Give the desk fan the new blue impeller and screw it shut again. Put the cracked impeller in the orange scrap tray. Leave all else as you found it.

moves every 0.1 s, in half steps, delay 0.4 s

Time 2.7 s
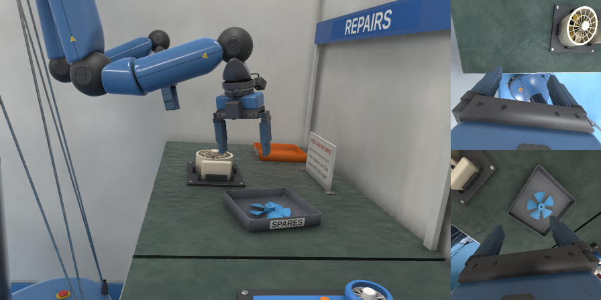C514 R514550449517598506590488457094e428512456 L458544564526596487494488401094e369514558

hold
B500500496
B501498487
B501496475
B502494462
B502493451
B502492442
B502491435
B503490429
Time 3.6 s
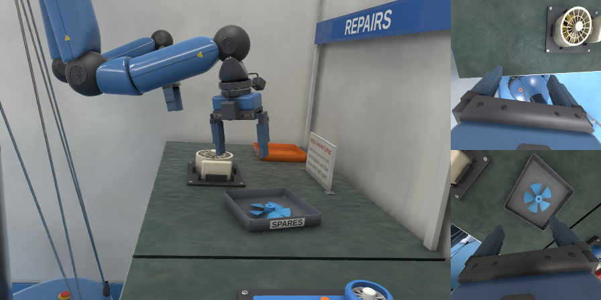C514 R512550441517598505587487453094e427512453 L462544559525596486489488401094e372514557

B503489427
B503489426
B503490427
B503491430
B502491436
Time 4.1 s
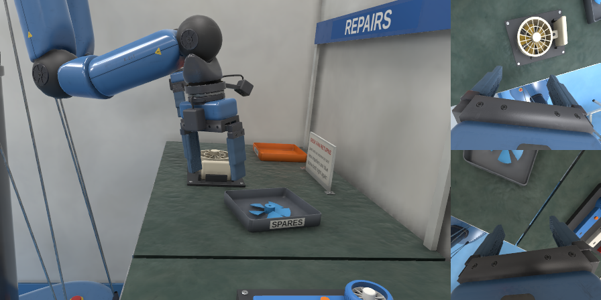C514 R497550402518598501573488433094e418512436 L477544529521596480465488407094e388514550

R498498502 B502492445
B502493454
B501495465
B501497477
B501499490
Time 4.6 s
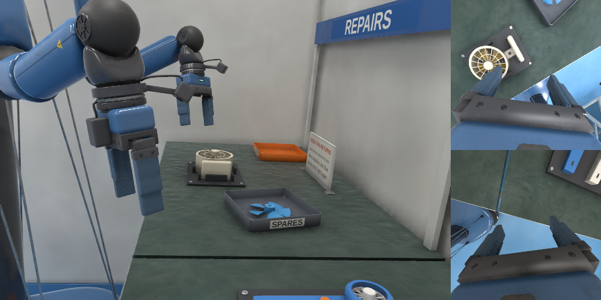C514 R470550366517598497553488416094e402512419 L484544493515596475442489419094e404514537

hold
hold
hold
hold
hold
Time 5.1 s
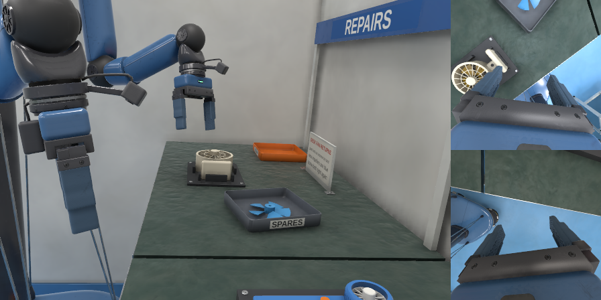C514 R458550355517598495545488411094e394512413 L484544480513596474434489425094e410514530

L502502506505526494500
L504506513509554487494
L508508519513576481500
L507508523517590478491
L507508523517596480500
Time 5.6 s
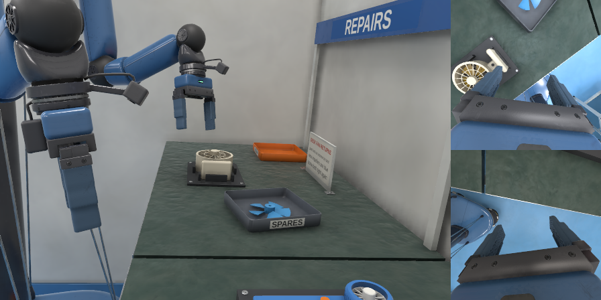C514 R459550355517598495545488412094e394512414 L485544481513596474432489427094e410514530

L507508523515598481494
L509508522515598481500
L507510523516598483497
L507508523514600483500
L507508525514600483496
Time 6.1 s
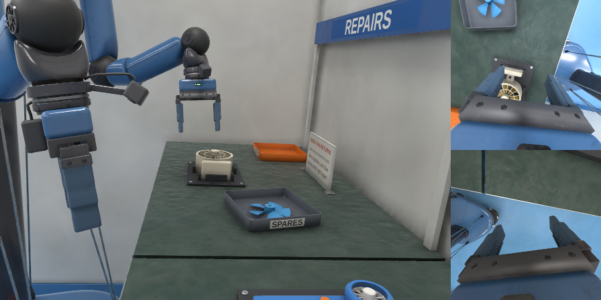C514 R459550355517598495545488412094e395512414 L486547486511597478401511497082e411514530

L507510525514600483500
L507510523513598486497
L509508522513598488500
L509508522513600488497
L507508523511600488500
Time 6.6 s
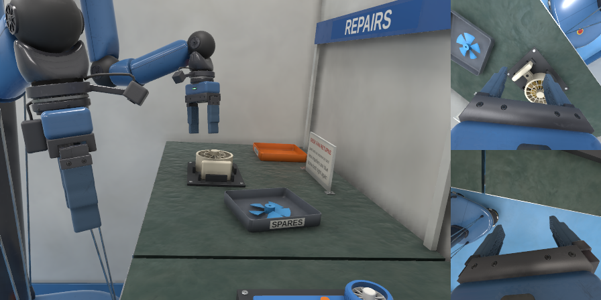C514 R459550355517598495545488412094e394512414 L489549493509598483443519580075e412514531

L507508523511600488496
L507508523511600488500
L507508523510600491497
L507510523510602493500
L509510522510602493496
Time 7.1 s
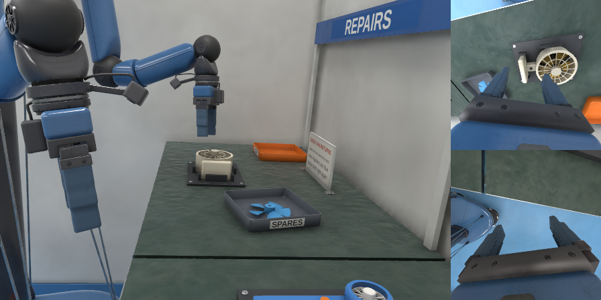C514 R459550355517598495545488411094e394512414 L491552499506599487534510593065e414514531

L509508522508600493500
L507508523509600495497
L507508523507600496500
L507508523507602496497
L507508525508602498500
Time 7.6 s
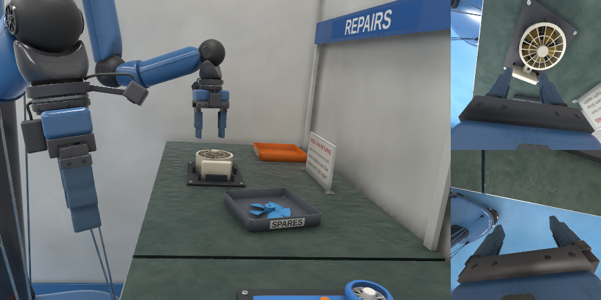C514 R459550355517598495545488412094e394512414 L493554505504600492597498525058e415514531

L509508524508600498496
L509508522506600498500
L506508521504598501500
L506506519504582501500
L505506515504562501500
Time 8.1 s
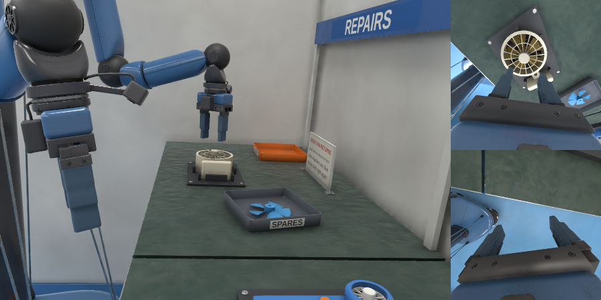C514 R459550355517598495545488412094e394512414 L495557512501600497576497435048e417513531

L502504508502534499500
hold
L500498500500502500500
hold
hold
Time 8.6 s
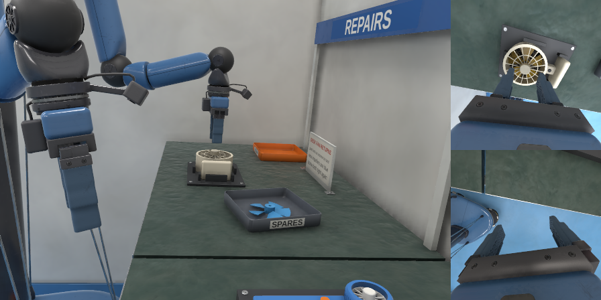C514 R459550355517598495545488412094e394512414 L497559517500600500512500401048e419513531

L500512500500498500496
L498526501500498500493
L498532501
L498530501500500500494
L498530501
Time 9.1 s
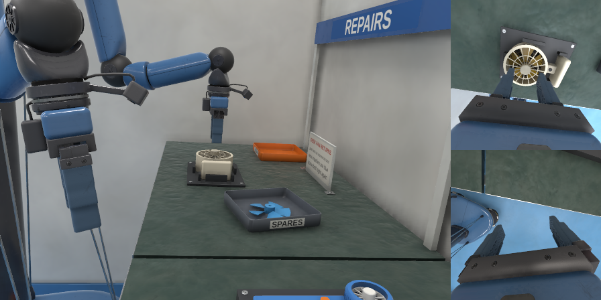C514 R459550355517598495545488412094e394512414 L497559517500600500510500400048e419513531

L498526501
L498516501
hold
hold
L500498500500500500462
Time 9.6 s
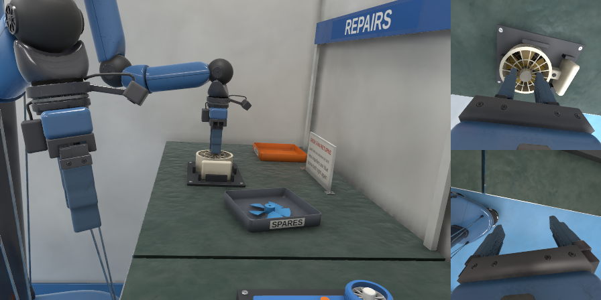C514 R459550355517598495545488412094e394512414 L497568517500600500511500401039e418513532

hold
hold
hold
hold
hold
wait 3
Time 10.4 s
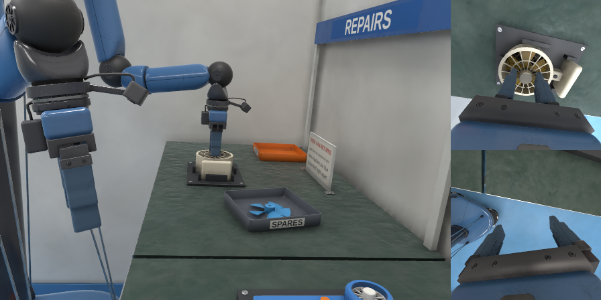C514 R459550355517598495545488412094e394512414 L497569517500600500511500401032e418513532

hold
L500500500500454500500
L500500500500410500500
L500498500499394498500
L500498500500392500500
L500498500500390500500
L500498500502392499500
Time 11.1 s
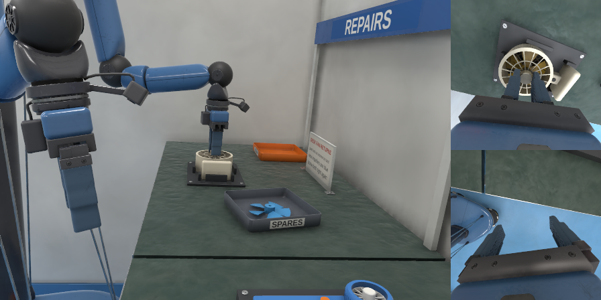C514 R459550355517598495545488412094e394512414 L497569517500600500533500406026e418513532

L500498500502394499500
L500498500500394500500
L500498500500392500500
L500498500502394499500
L500498500502394499500
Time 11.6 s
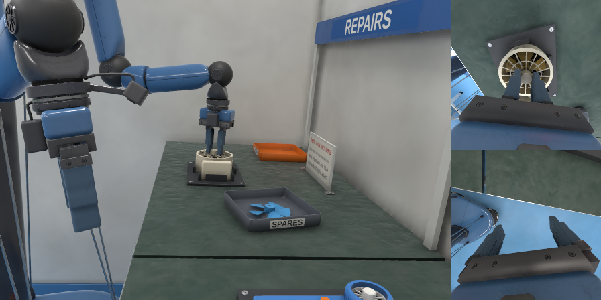C514 R459550355517598495545488412094e394512414 L497569517500600500598500479025e418513532

L500498500500394500500
L500500500500392500500
L500498500502394499500
L500498500502394499500
L500500500502394499500
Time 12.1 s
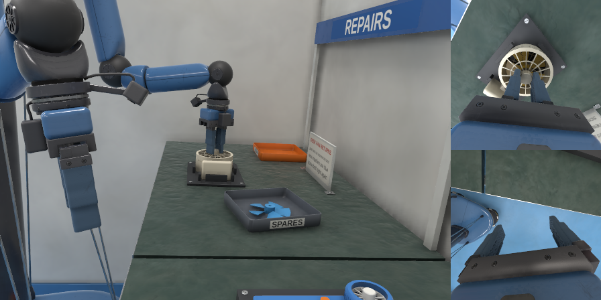C514 R459550355517598495545488412094e394512414 L497568517500600500569500572025e418513532

L500500500502392499500
L500500500502394499500
L500498500502394499500
L500498500500394500500
L500500500500392500500
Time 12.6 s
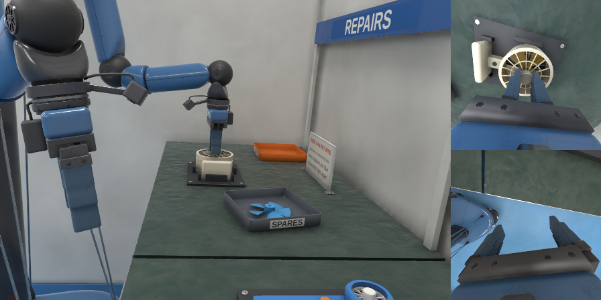C514 R459550355517598495545488412094e394512414 L497568517500600500475500597025e418513532

L500498500500392500500
L500498500502394499500
L500498500502394501500
L500498500500394500500
L500500500500394500500
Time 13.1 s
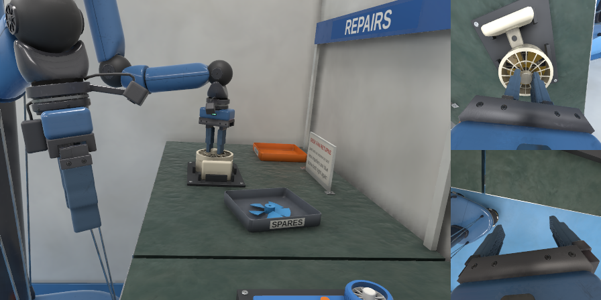C514 R459550355517598495545488412094e394512414 L497568517500600500404500529025e418513532

L498500501500394500500
L498498501500400500500
L500492500500438500500
L500486500500478500500
L500488500
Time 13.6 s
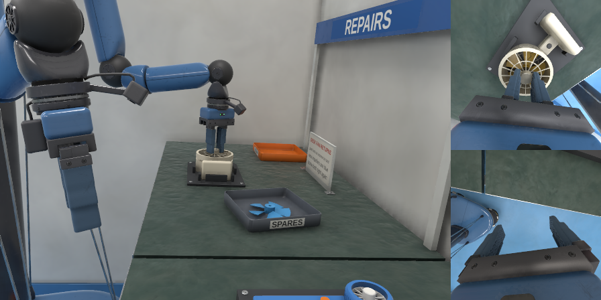C514 R459550355517598495545488412094e394512414 L497568517500600500424500434025e418513532

hold
hold
hold
L499474504500508500500
L497452511500522500500
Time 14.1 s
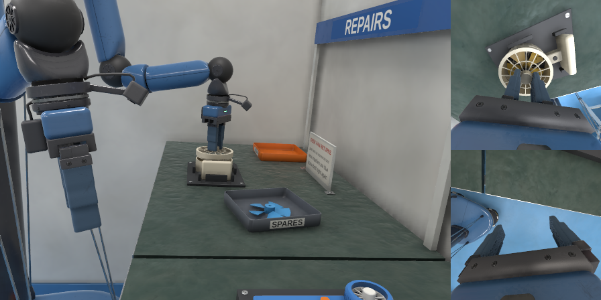C514 R459550355517598495545488412094e394512414 L497566517500600500455500411025e418513532

L491460528500552500500
L488480543500580500500
L488492550501592502500
L488496550501596502500
L486500550500596500500
L486500550500596500500
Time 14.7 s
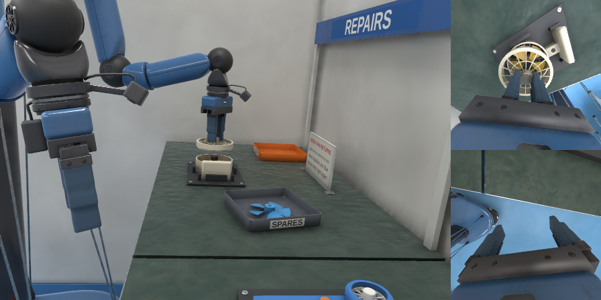C514 R459550355517598495545488411094e394512414 L496559520500600500437500422025e418513532

L486500550500596500500
L488498550500596500500
L488500550500596500500
L486504550500596500500
L486514550500596500500
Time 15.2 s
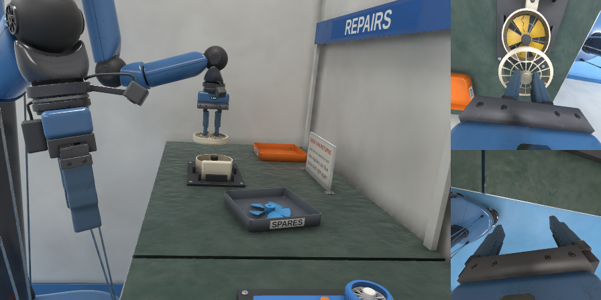C514 R459550355517598495545488412094e395512414 L492558534500600500400500501025e414514535

L487526548502592499500
L490552538502576499500
L492574529500556500500
L494572516500532500500
L499556504
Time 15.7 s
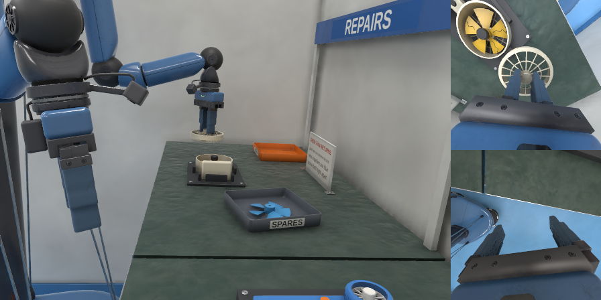C514 R459550355517598495545488412094e394512414 L488559548500600499439501579025e411514537

L500536500
L499522498500500500519
L499510498
hold
hold
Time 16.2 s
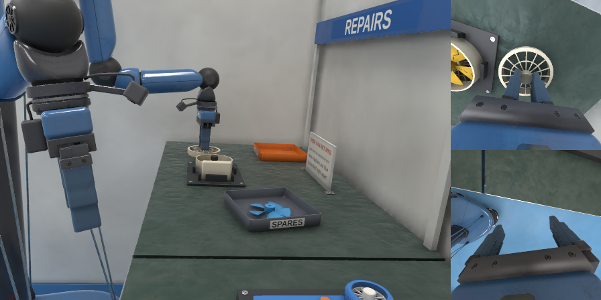C514 R459550355517598495545488412094e394512414 L487576554500600500479500598025e409515537

hold
hold
hold
hold
L500470500
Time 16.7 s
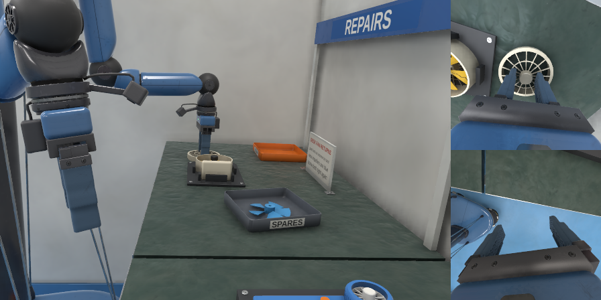C514 R459550355517598495545488412094e394512414 L487579554500600500479500598044e409514537

L501442498500508500500
L506436484500542500500
L507446469500576500500
L510464464500594500500
L510482462500598500500
L511494461500600500500
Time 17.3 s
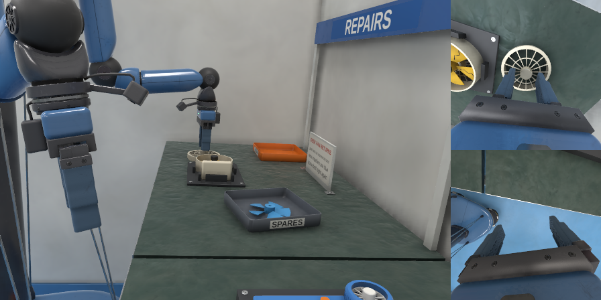C514 R459550355517598495545488412094e394512414 L487572554500600500481500598044e409515537

L511498461500600500497
L510498462500600500500
L510500462498600501500
L510500462499600502500
L511500459500600500500
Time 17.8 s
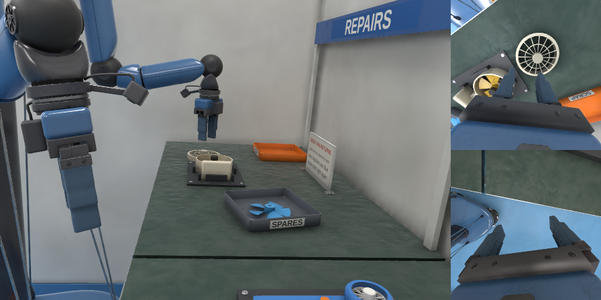C514 R459550355517598495545488412094e394512414 L490564544500600500562500579044e410514536

L511500461500598500500
L510500462498600501500
L510498462498600501500
L510498462500600500500
L510500462500600500500
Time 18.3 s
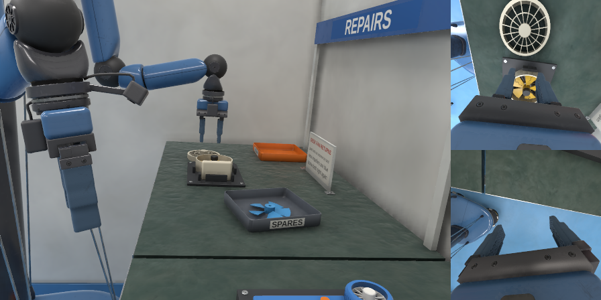C514 R459550355517598495545488412094e394512414 L492564533500600500600500495044e413514535

L510504462498596501500
L509506468498580501497
L506510477500558500500
L503508489499532498500
hold
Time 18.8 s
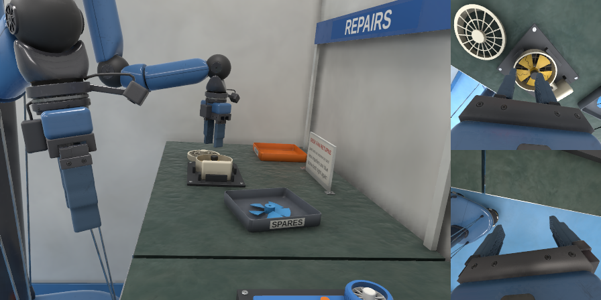C514 R459550355517598495545488412094e394512414 L495564522500600501554501416041e417513533

hold
hold
hold
L500514500
L499530498501500502495
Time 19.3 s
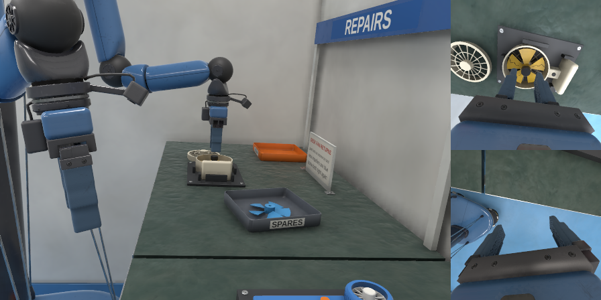C514 R459550355517598495545488412094e394512414 L497566517500600500510500401038e418513532

L498534499
L500530500
L498518501
hold
hold
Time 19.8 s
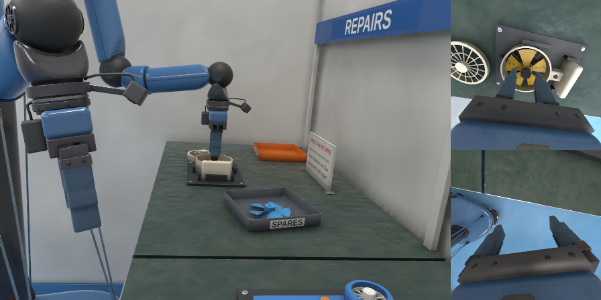C514 R459550355517598495545488411094e394512414 L497570517499600501511501401038e418513532

L500500500499500498467
hold
hold
hold
hold
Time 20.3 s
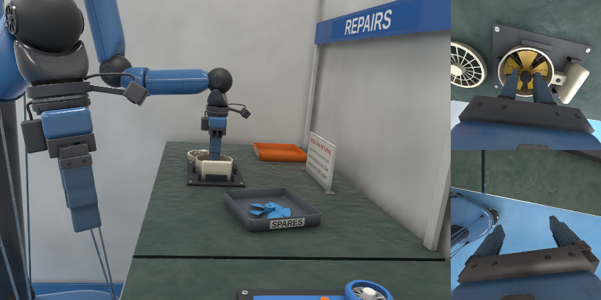C514 R459550355517598495545488412094e394512414 L497573517500600500511500401026e418513532

hold
L500500500500456500500
L500500500500410500500
L500500500500394500500
L500500500500394500500
L500498500500392500500
L500498500500392500500
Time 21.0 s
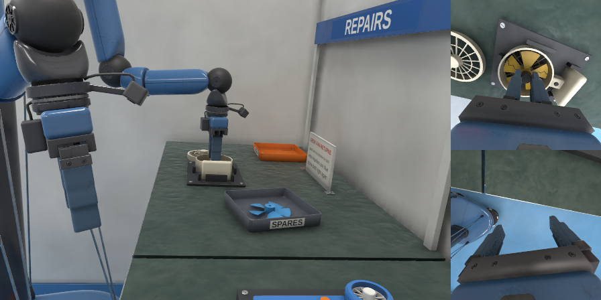C514 R459550355517598495545488412094e394512414 L497573517500600500533500406022e418513532

L500500500500394500500
L500500500500394500500
L500498500502394499500
L500498500502392499500
L500500500500392500500
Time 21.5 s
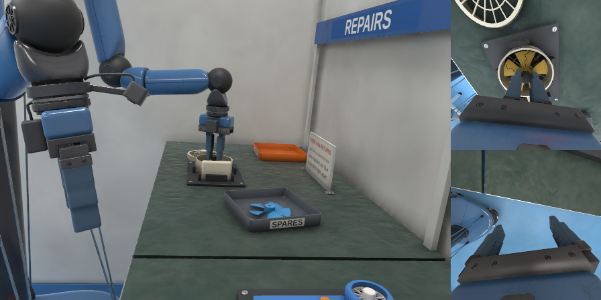C514 R459550355517598495545488412094e394512414 L497573517500600500598500479021e418513532

L500500500500394500500
L500498500502394499500
L500500500502392499500
L500500500502392499500
L500500500500394500500
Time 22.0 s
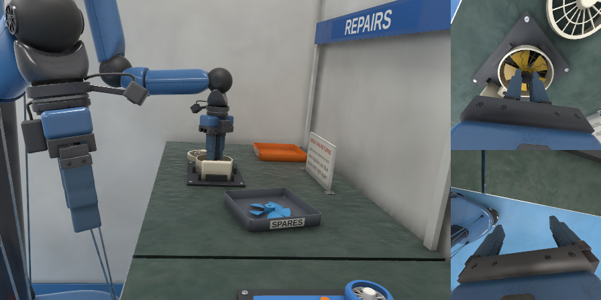C514 R459550355517598495545488412094e394512414 L497573517500600500569500572021e418513532

L500500500502394499500
L500498500502394499500
L500500500502394499500
L500500500499392498500
L500500500499392498500
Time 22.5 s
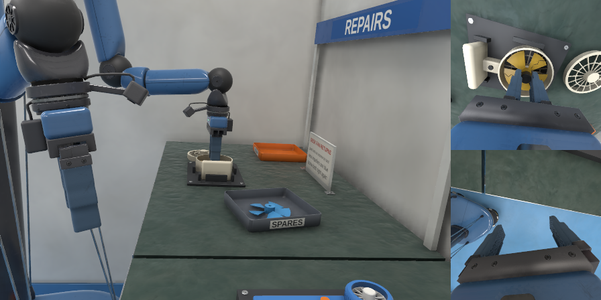C514 R459550355517598495545488412094e394512414 L497573517500600500475500597021e418513532

L500498500500394500500
L500498500502394499500
L500500500502394499500
L498500501500392500500
L498498501500392500500
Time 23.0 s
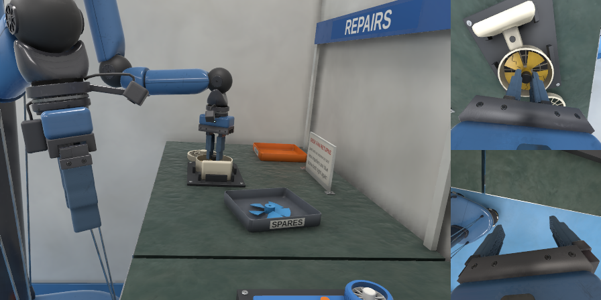C514 R459550355517598495545488412094e394512414 L497573517500600500404500530021e418513532

L500498500500394500500
L500498500500402500510
L500500500502438499509
L500500500502478499500
hold
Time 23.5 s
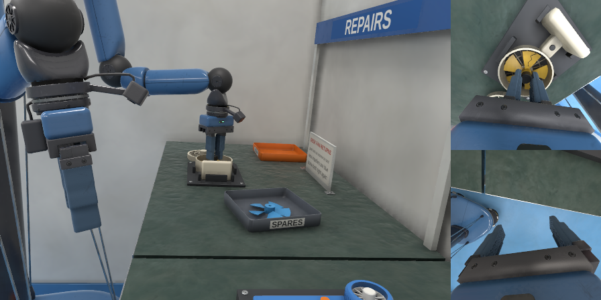C514 R459550355517598495545488411094e394512414 L497573517500600500425500434021e418513532

hold
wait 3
L500498500498546501500
L500498500498592501500
L500500500500608500500
L498500501500610500500
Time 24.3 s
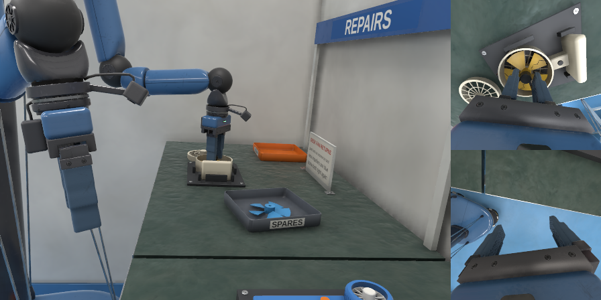C514 R459550355517598495545488412094e394512414 L497573517500600501454500411030e418513532

L498500501500610500500
L500500500500608500500
L500498500498610501500
L500498500498610501500
L500500500500610500500
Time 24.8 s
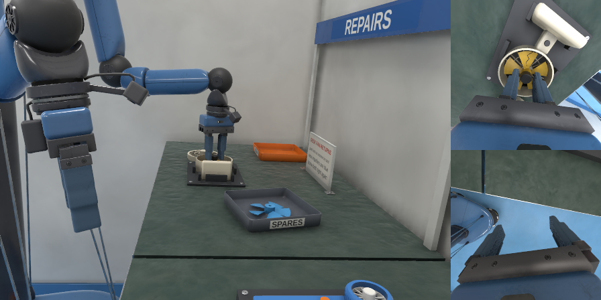C514 R459550355517598495545488412094e394512414 L497573517500600500405500468030e418513532

L500500500500610500500
L500500500501610502500
L500500500500608500500
L500500500500608500500
L498498501500610500500
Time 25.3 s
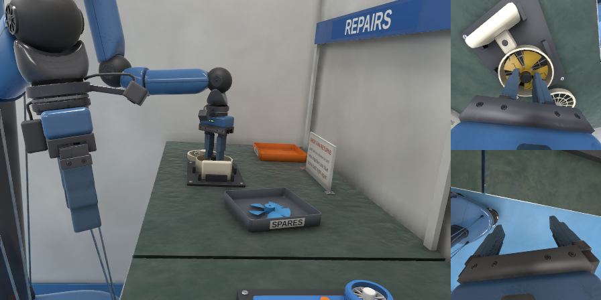C514 R459550355517598495545488412094e394512414 L497573517500600500424500565030e418513532

L500498500500610500500
L500500500500610500500
L500500500501610502500
L500500500501610502500
L500500500500610500500
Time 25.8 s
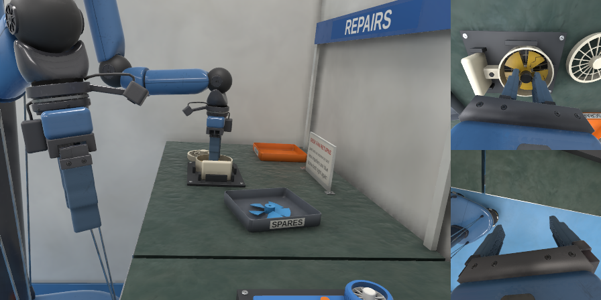C514 R459550355517598495545488412094e394512414 L497573517500600500518500598030e418513532

L500500500498608501500
L498498501498608501500
L500498500500610500500
L500500500500610500500
L500500500500602500500
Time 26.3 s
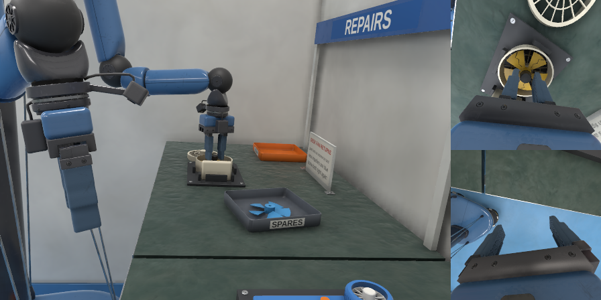C514 R459550355517598495545488412094e394512414 L497573517500600500594500533030e418513532

L500500500500564500500
hold
hold
L498500501500500500470
hold
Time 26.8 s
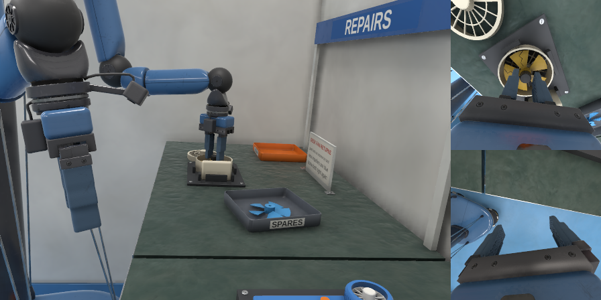C514 R459550355517598495545488412094e394512414 L497573517500600500578500438030e418513532

L500498500
hold
hold
hold
hold
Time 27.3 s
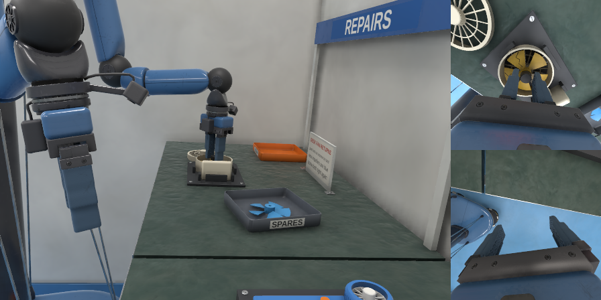C514 R459550355517598495545488412094e394512414 L496573517500600500571500430030e418513532

hold
L500500500500454500500
L500500500500406500500
L500500500500392500500
L500500500500392500500
L500500500502390499500
L500500500502390499500
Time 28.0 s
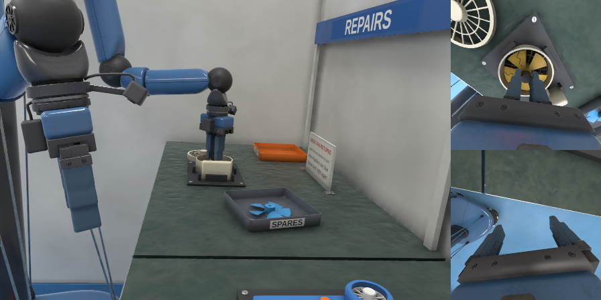C514 R459550355517598495545488412094e394512414 L497573517500600500580500441022e418513532

L498500501500392500500
L498500501499390498500
L500500500502390499500
L500500500502390499500
L500500500502390499500
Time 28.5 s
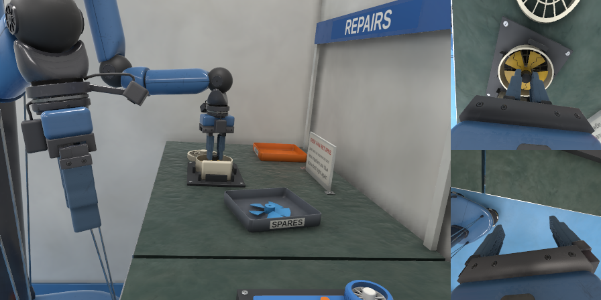C514 R459550355517598495545488412094e394512414 L497573517500600500592500539022e418513532

L500500500500390500500
L500500500500392500500
L500500500502390499500
L500500500502390499500
L500500500502390499500
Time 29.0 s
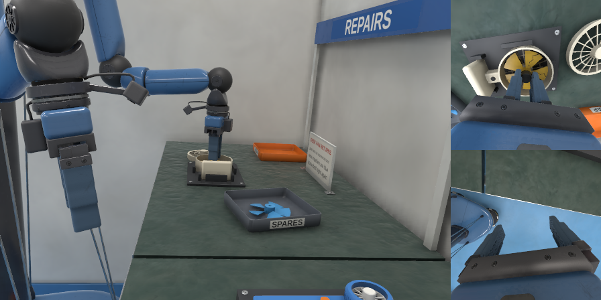C514 R459550355517598495545488412094e394512414 L497573517500600500512500599022e418513532

L500500500500390500500
L500500500500390500500
L500500500502390499500
L500500500502390499500
L500500500502390499500
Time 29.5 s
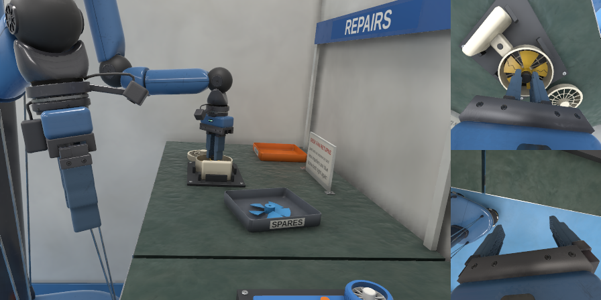C514 R459550355517598495545488412094e394512414 L497573517500600500420500561022e418513532

L500500500499390498500
L500500500501392498500
L500500500502398499510
L500500500500436500509
L500500500500478500500
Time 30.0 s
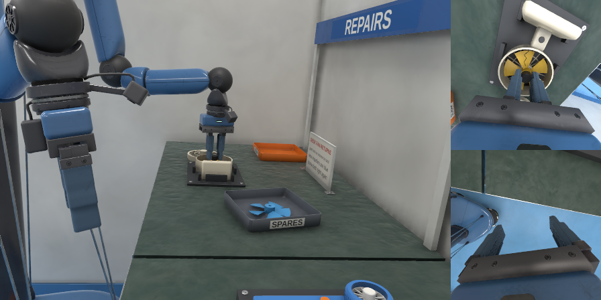C514 R459550355517598495545488412094e394512414 L496573517499600500408500461022e418513532

hold
hold
hold
hold
hold
